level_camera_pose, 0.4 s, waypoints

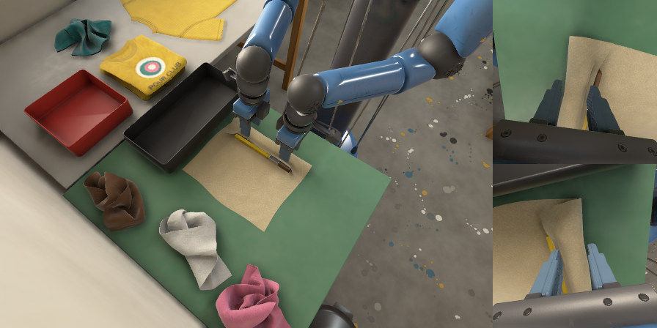R 19 657 470, 0 100 0, 61 0 79, 38. L 123 658 389, 0 100 -1, -62 -1 -79, 37. Base. Camera 1503, 1 88 47, 100 -1 0
R505664368500600500561500579038 L531665347500600499438499421037 B500500500

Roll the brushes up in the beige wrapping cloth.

R505668368 L531669347
